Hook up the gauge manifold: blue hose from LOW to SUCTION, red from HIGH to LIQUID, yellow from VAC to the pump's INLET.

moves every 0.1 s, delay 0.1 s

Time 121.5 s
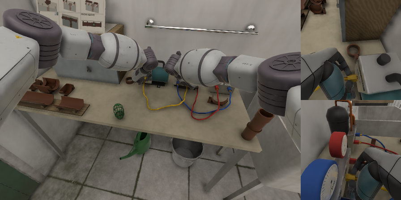C543 R558636428499586551594518471004t522540633i527574634m509556578e579548314 L494636441540581543591460493005t521460633i527427633m509444579e424535346 E516543

L505501512
hold
L505501511500501500500
R501502513
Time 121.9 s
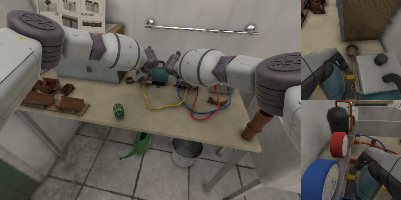C543 R558636429500586551594518470004t521541633i527574634m509556578e579548314 L495636443540581543591459493004t519459632i527426634m509444579e425535347 E516543

hold
hold
R501501507 L502501506
R501501502 L500501501e497494499
R500500499 L499500499e497493499
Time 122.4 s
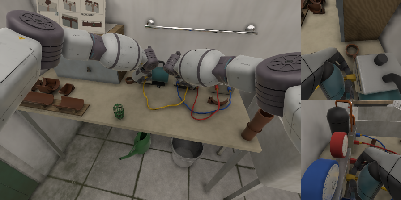C543 R558636429500586552594518471003t521541633i527574634m509556578e579548314 L495636443540581543591459493003t519459632i527426634m509444579e425535347 E516543

R500500498 L498500499
L499500499
hold
hold
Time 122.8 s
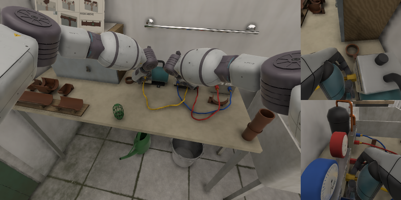C543 R557636427500586551594517472004t522541633i527574634m509556578e580546312 L494636441540581543591459492004t520459632i527427634m509444579e423533345 E516543

hold
Rt504519490i504482490 L499500500t505481491i503518491
R501500500t501507497i501493497 Lt502493497i501507497
Rt500499500i500500501 L499499501t500501500i499500500
R500499501i500501500 Li495499500
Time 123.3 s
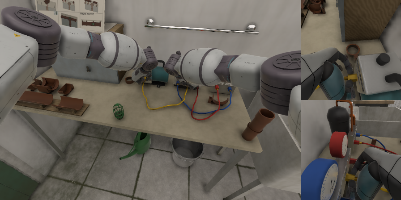C543 R558636427499586551594518471005t522540634i527573634m509556578e581546312 L494636441540581542591459492005t521460633i531427635m509444579e424533345 E516543

R500499501 Lt500500499i499499500
R500498500t500500499i500501499 L500498500t501500499i499499499
R501493497t500497499i500503499 L499493497t501502499i499497499
R501487494t500493499i499507499m500499504 L498486494t502507501i498492499m500501504
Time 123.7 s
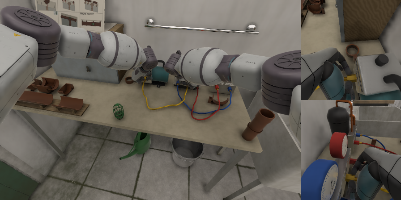C543 R558635427499586551594518472007t522539634i527576635m509556578e581546312 L494636441540581542591459492007t520462632i528425635m509444579e424533345 E516543

R500480490t501490501i498511500m500498509 L496480491t503510501i498488500m500502508
R499477488t502494501i499508501m500499510 L495478489t503506501i498491501m500502509
R500479490m500499509 L496480490i499496501m500501509
R499485492m500500506 L497485492m500500506
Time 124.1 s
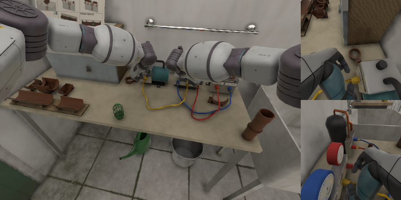C543 R558626423499586552594518472020t523530634i525586635m509554587e586540311 L492627437540581543591459492021t523471633i525414635m509446587e419528344 E516543

R500492496m500500504 L499492496t501499500m500499504
Lm500499502
hold
Rm500500501 Lm500500501
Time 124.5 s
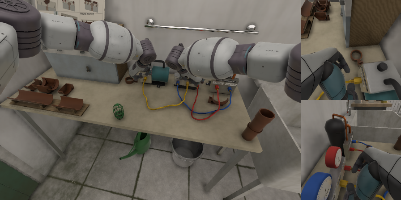C543 R558623421499586551594518472019t524530634i525586635m509554592e589537310 L492624436540581543591460492020t524470633i525414635m509446592e416525343 E516543

R501499498 L499499500
R504495489502502497500e505490498 L496497498
R508490478504504493500 L492494496
R512484468505505491500 L489492494
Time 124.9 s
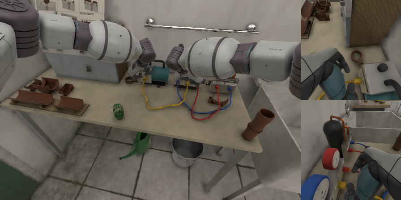C543 R559622418502585553594516470019t524530634i525586635m509554593e590535309 L491623435540581542591460492020t524469633i525414635m509446593e415525342 E516543

R516482461505505490500 L487490493
R518481458505505490500 L486490492
R520481457505504491500 L485490493e485490494
R522482457505502492500 L486490493
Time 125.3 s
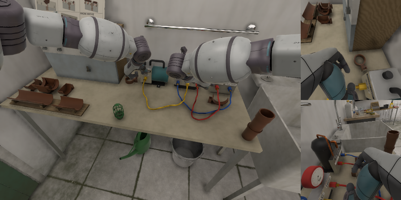C543 R566614401518579559593505465019t524530634i525586635m509554593e598527305 L485619432540581542591459492020t524469633i525414635m509446593e409522341 E516543

R524482457504501493500 L487489493
R526483456503501495500 L487491493499500500500
R526482457502500497500 L487490494
R526483458502499498500 L487491493
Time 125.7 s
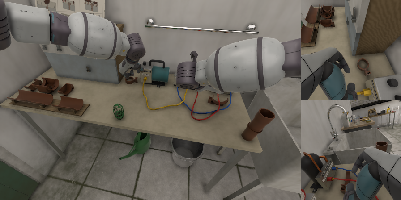C543 R576607385525573564593500464019t524530634i525586635m509554593e611518296 L480616430540581542591459492020t524469633i525414635m509446593e402519338 E516543

R527484457 L487491493
R527484458501500499500e532484468 L487491493
R527484458501501500500e531484466 L488491493
R527486457500503500500e530489466 L487492494
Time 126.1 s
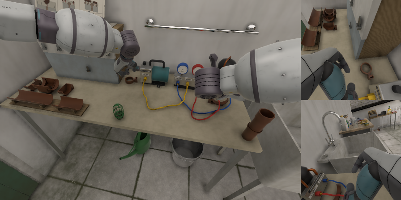C543 R588599365525570566594499466019t524530634i525586635m509554593e626511283 L473611426540581542591459492020t524469633i525414635m509446593e396517335 E516543

R527487456500504500500e529491465 L487491494
R526492456500506500500e527496467 L487491493
R525496456499507501500e523498469 L488491493
R523499458499507501500 L488492494
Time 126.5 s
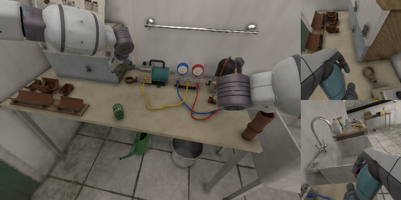C543 R599594346529570565592500460019t524530634i525586635m509554593e638507268 L468607423540581542591459492020t524469633i525414635m509446593e390515331 E516543

R520501462499507500500 L490493495
R515504470499507500500 L492495496
R511503479499506500500 L494496498
R506502489 L496499499
